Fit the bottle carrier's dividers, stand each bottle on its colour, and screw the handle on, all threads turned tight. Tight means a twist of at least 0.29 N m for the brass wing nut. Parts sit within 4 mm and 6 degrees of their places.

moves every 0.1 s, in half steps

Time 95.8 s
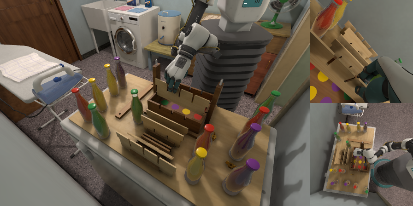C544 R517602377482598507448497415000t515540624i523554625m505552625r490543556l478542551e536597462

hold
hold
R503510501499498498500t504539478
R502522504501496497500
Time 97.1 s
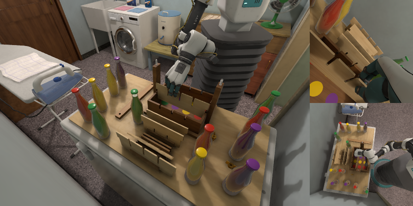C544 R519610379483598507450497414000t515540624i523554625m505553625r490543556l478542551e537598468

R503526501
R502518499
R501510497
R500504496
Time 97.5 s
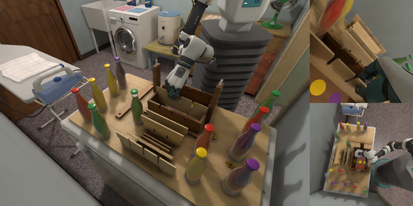C544 R519614379483598507450497414000t515540624i523554625m505553625r490543556l478542551e538599470

R498500492
R497500493
R498502496
R503504501
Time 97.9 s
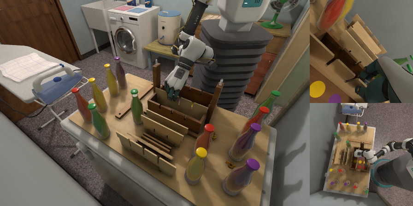C544 R518615378483598507450498414000t515540624i523554625m505553625r490543556l478542551e538598469

R505502502t503538478m499479486
R505498502498500501500
hold
hold
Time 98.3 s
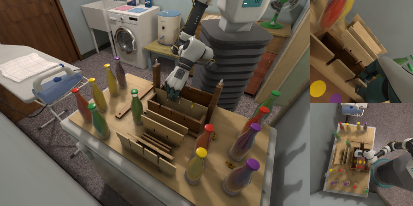C544 R518616378483598506450497414000t514540624i523554625m506553625r490543556l478542551e538599470

R502498499
R502502499
R501512497
R502516499
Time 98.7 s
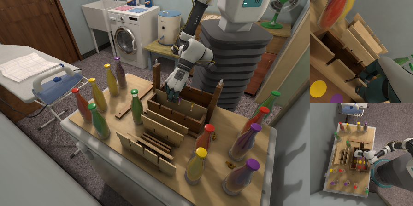C544 R518618378483598506450497414000t514540624i523554625m506553625r490543556l478542551e539599471

R502512499
R502504499
hold
hold
Rt501521491i499490496m499489494
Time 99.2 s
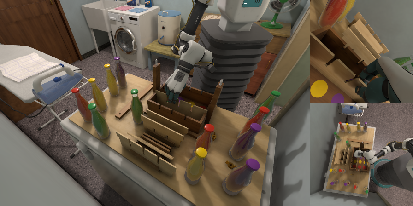C544 R518619378483598506450497414000t514540624i523554625m506553625r490543556l478542551e539599471

Rt500499500i500499500m500499500
Rt500498500i500502500m500502500
Rt500496500i499504500m501504500
Rt500494500i500508500m501509500r500499502l500499501
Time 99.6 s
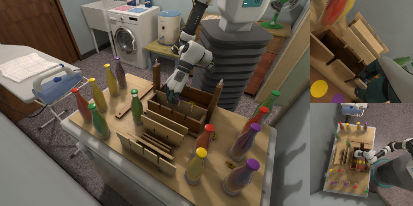C544 R518619378483598506450497414005t514536624i523557625m505556625r490543556l478542551e539599471

Rt500493500i500509500m501509500r500500504l501498505
Rt501495500i501505500m501506500r500499504l500498504
Rt501498500r500498506l501498506
Rr500498505
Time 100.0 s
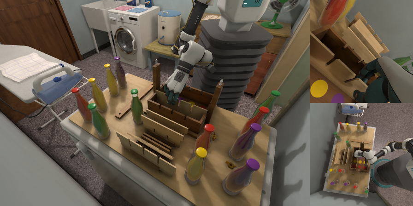C544 R518619378483598506450497414017t515531624i523563625m506563625r490541562l478539556e539599471

Rr500499504l501499504
R502490499
R502480499r500500502
R501462497
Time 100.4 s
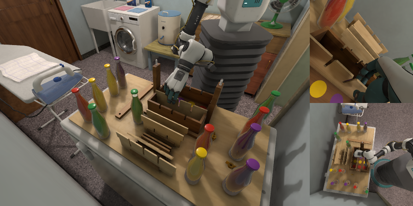C544 R518617378483598506450497414017t515531624i524563625m506563625r490541565l479539559e539599471

R498442492
R491434471504500498500
R482438442505504497500
R471450419507506497500
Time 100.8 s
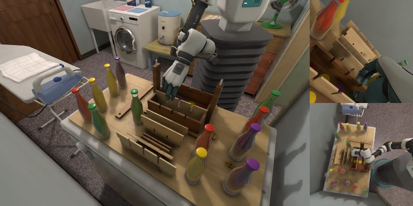C544 R515605370485598509448499414017t515530624i524563625m506563625r490540566l479539559e534597459

R465460406506508495500
R459468402504508494500
R456476406499508494500
R449482411494508492500
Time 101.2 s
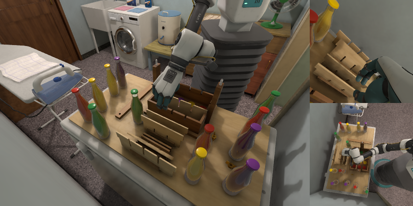C544 R506599350490599512444504417017t515531624i524563625m506563625r490541566l479539559e533590437

R446488413489508492500
R440496415487506491500
R438504416485506487500
R436514424482506484500
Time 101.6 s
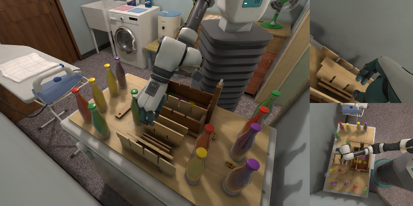C544 R494600332500600504440503420017t515531624i524563625m506563625r490541566l479539559e530580424

R429524434478506482500
R433534447477502480500
R443542463480496481500
R459542479484492485500
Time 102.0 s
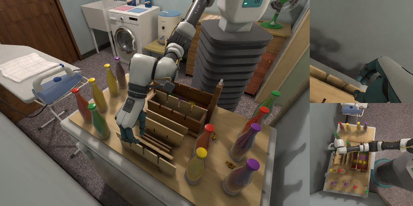C544 R481607322514599492441502419017t515531624i524563625m506563625r490541566l479539559e525571418

R481530491489490492500
R496516500495492498500
hold
hold
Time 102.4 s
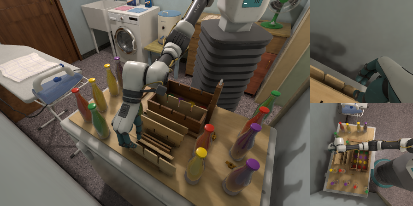C544 R480611321517598489444500417017t515531624i524563625m506563625r490541566l479539559e523570418

hold
hold
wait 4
R501504502
R500514500500498500500
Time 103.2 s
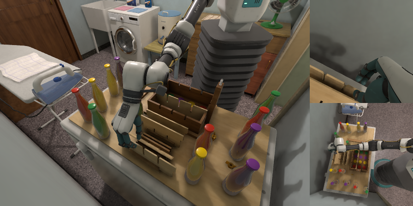C544 R479611321516598489444500417017t515531624i524563625m506563625r490541566l479539559e523570418

R499520498
R499518498
R502516499
R504514503
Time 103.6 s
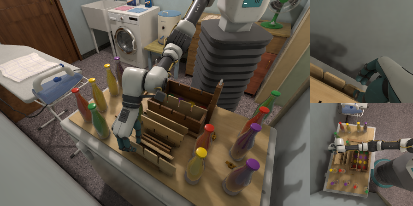C544 R479616320517598489445500416017t515531624i524563625m506563625r490541566l479539559e524569416

R506508508
R509500514
R511494515
R511496515
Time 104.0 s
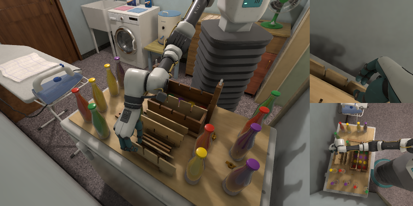C544 R480617321517598489445500416017t515531624i524563625m506563625r490541566l479539559e524571418

R507496510
hold
hold
hold
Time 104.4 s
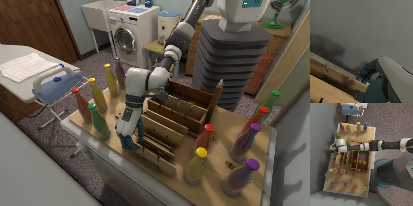C544 R481617322517598489445500416017t515531624i524563625m506563625r490541566l479539559e524572420

R500498500
R499502498
R498504496
R497506495
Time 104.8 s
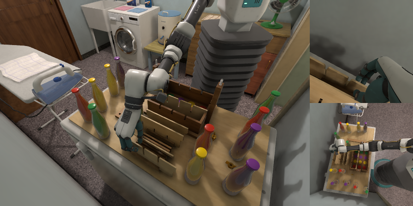C544 R480619321517598489445500416017t515531624i524563625m506563625r490541566l479539559e524571418

R497506495
R500504496
R502500499
hold
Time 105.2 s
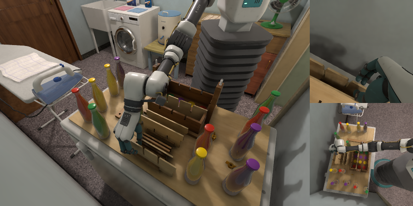C544 R479620320517598489445500416017t515531624i524563625m506563625r490541566l479539559e525569416

hold
hold
R503496507t500504500i500496500m500496500
R507498510
R507498510m500496500
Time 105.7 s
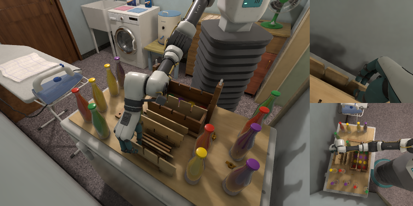C544 R480620321517598489445500416011t515534624i524560625m506560625r490541566l479539559e525570417

Rt500504500i500496500m500496500
Ri500496500m500496500
Rt500503500i500496500m500496500
Rt500503500i500496500m500496500
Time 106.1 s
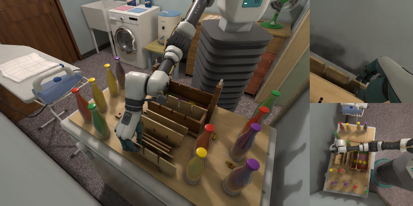C544 R480620321517598489445500416004t515537624i524556625m506556625r490541566l479539559e525571417

Rt499500500i500496500m500495500
Ri500499500m500499500
Rt501517494i498494497m499494496r500500499l500500499
Rt504533484i497487494m499487492r500500497l500500498
